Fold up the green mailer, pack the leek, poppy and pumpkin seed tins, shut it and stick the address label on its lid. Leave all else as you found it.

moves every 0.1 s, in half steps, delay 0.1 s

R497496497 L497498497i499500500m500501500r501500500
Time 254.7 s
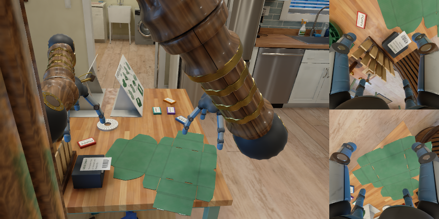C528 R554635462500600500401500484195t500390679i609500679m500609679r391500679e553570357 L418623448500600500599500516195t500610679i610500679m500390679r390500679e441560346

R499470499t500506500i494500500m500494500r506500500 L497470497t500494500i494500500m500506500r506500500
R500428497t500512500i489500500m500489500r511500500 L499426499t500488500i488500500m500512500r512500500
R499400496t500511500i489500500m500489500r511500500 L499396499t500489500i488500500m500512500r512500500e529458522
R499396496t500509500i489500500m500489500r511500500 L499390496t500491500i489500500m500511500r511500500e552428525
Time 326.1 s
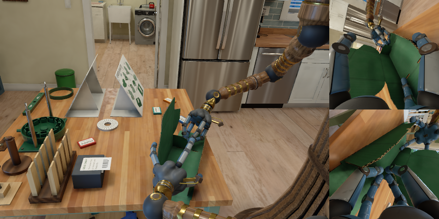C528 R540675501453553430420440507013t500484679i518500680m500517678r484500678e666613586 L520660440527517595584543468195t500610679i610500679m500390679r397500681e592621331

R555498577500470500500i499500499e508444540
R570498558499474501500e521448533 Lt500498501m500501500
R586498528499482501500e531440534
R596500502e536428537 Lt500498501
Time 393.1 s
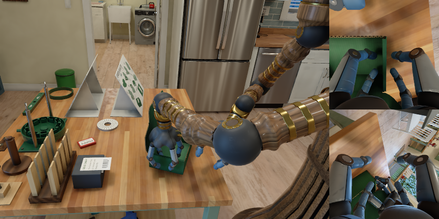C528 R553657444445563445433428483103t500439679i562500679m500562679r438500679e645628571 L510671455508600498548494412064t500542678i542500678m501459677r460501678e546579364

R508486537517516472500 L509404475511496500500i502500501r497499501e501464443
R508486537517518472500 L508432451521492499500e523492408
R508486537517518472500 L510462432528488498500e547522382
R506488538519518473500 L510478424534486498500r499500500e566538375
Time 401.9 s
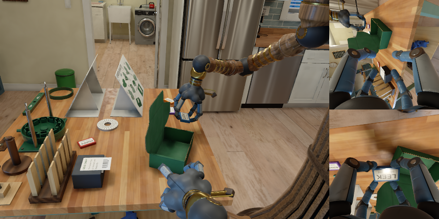C528 R533653518482598499428486432064t500459678i542496677m496543677r453505677e624606588 L517640392487549586575562476070t500544678i544500679m500455679r455500679e626614302

R469500402494518503500t499512495
R469498405494518503500t499512495e427520439
R468498403494518503500t499512495e429514438
R468498403494516503500t499512495
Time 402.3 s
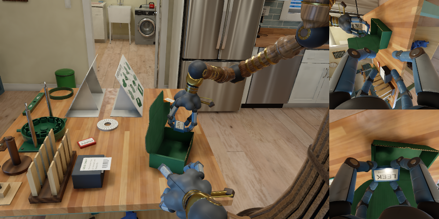C528 R526653497481598498419484444064t500459678i542496677m496543677r453505677e608612574 L517640392487549586575562476070t500544678i544500679m500455679r455500679e626614302

R472500410494516503500t499512495
R484500446t499512495
R496498484499502504500t499512495
Rt499512495
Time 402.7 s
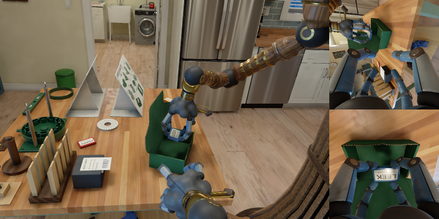C528 R520653481481598498414482452064t500459678i542496677m496543677r453505677e596615562 L517640392487549586575562476070t500544678i544500679m500455679r455500679e626614302

Rt499512495
Rt499512495
Rt499512495
Rt499512495
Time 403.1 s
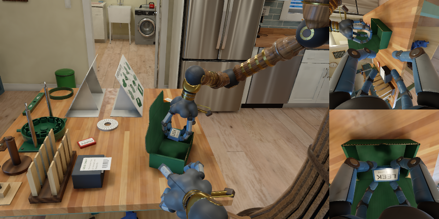C528 R520653481479598497415481452064t500459678i542496677m496543677r453505677e596615562 L517640392487549586575562476070t500544678i544500679m500455679r455500679e626614302

R500500503t499512495
Rt499512495
Rt499512495
Rt499512495
Rt499512495 L501498501
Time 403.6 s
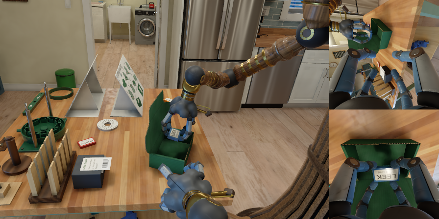C528 R520654482479598497415481452064t500459678i542496677m496543677r453505677e596615562 L517640392487549586575562477070t500544678i544500679m500455679r455500679e626614302

R501516501500500494500t499512495
R499552501503500486500t499512495
R496576501503500480500t499512495e486506480
R496582501502500479500t499512495e483506477
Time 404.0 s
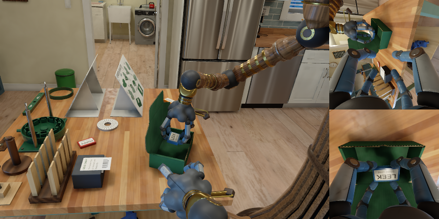C528 R520661481487599498413487451064t500459678i542496677m496543677r453505677e596616560 L517640392487549586575562476070t500544678i544500679m500455679r455500679e626614302

R497576503502500482500t499512495e486506477
R500566503503500486500t499512495
R500552503502500493500t499512495
R501540501t499512495
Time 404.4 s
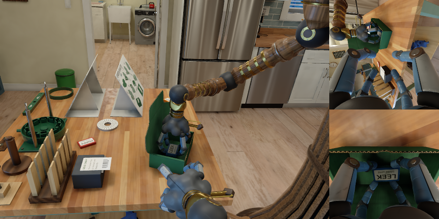C528 R519678482500600500413500451064t500459678i542496677m496543677r453505677e593617556 L517640392487549586575562476070t500544678i544500679m500455679r455500679e626614302

R503526503t499512495
Rt499512495
R503504500500500500500t499512496
Rt499512496r520483493
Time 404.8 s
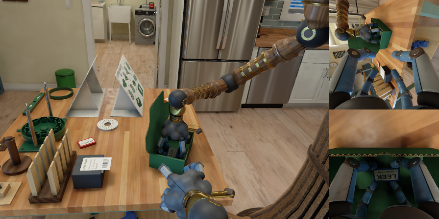C528 R519682482500600500413500451064t500459677i542496677m496543677r454505677e594619554 L517640392487549586575562477070t500544678i544500679m500455679r455500679e626614302

Rt499512496
R501500501t499512496
Rt499512496
Rt499512495
Rt499512495
R501498501t499513495
Rt499512495
Rt499512495
Rt499512495
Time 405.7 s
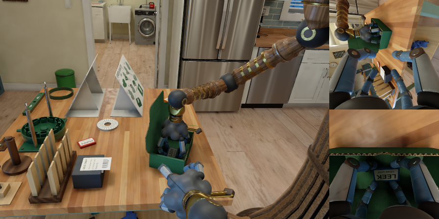C528 R519682482500600500413500451064t500459678i542496677m496543677r453505677e594619554 L517640392487549586575562477070t500544678i544500679m500455679r455500679e626614302

Rt499509497i490509496m510489496r515489495
Rt500503499i497503499m503497499r504497499
Rt500499500i501500500m500501500r499500500
Rt500498500i501501500m500501500r499499500
Rt500498500i502501500m501502500r498499500
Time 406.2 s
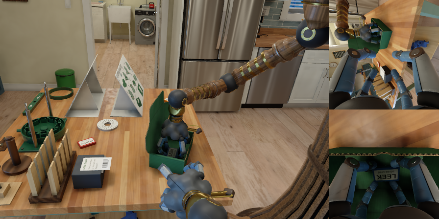C528 R519681482500600500413500451066t500458678i543495677m495544677r452506678e594619554 L517640392487549586575562477070t500544678i544500679m500455679r455500679e626614302

Rt500498500i503501500m501502500r498498500
Rt500492500i508502500m502507500r493497500
Rt500488500i511504501m504511501r490495501
Ri508503501m504509501r490495501
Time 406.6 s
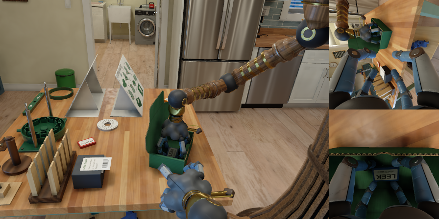C528 R519681482500600500413500451077t500452678i548497677m496548677r448504678e594619554 L517640392487549586575562477070t500544678i544500679m500455679r455500679e626614302

Rt500496500i504502501m503504501r494496501
Rt500500501i501501501r496497501
Ri501501501m501500501r497498501
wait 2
R503494503
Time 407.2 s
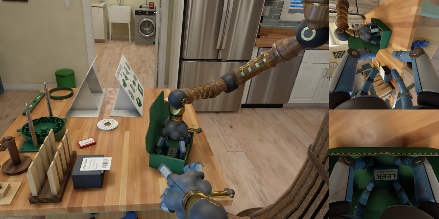C528 R519681482500600500413500451089t500445679i554499679m500555679r441499679e594619554 L517640392487549586575562477070t500544678i544500679m500455679r455500679e626614302

R504460501498500510500r499500500
R507422502497500517500r502501500
R510402502497500520500r504501500
R508396500497502520500r505501500e500482525
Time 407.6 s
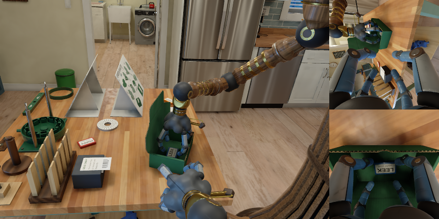C528 R520670482492600499413492451090t500445679i555500679m500555679r440499679e596618557 L517640392487549586575562477070t500544678i544500679m500455679r455500679e626614302

R507396499497502517500e481460535
R507396502498504513500e457424550
R510396504501508507500e440392556
R513396504500510503500r501500500e433374548
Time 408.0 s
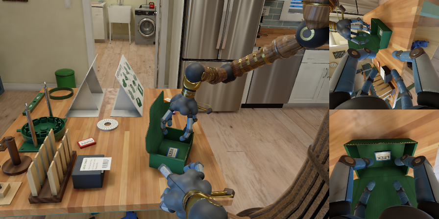C528 R521647482479598498413481454090t500446679i555500679m500555679r444500679e592609565 L517640392487549586575562477070t500544678i544500679m500455679r455500679e626614302

R513396502500512500500e441386537
R513396502499512499500e453420512
R511394506500512500500
R505398514501514499500e469446502
